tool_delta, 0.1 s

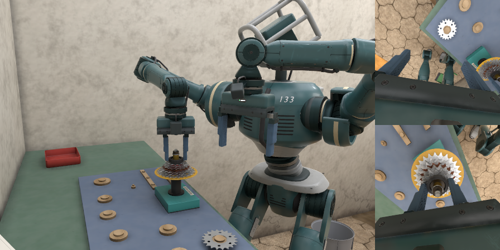R -34 286 920, 0 100 0, 100 0 7, 45. L 133 192 698, -1 100 0, -78 -1 62, 110. Base. Camera 445, 0 20 98, 100 0 0

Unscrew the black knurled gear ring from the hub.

R499500500499499441491 L500500501 B500500500
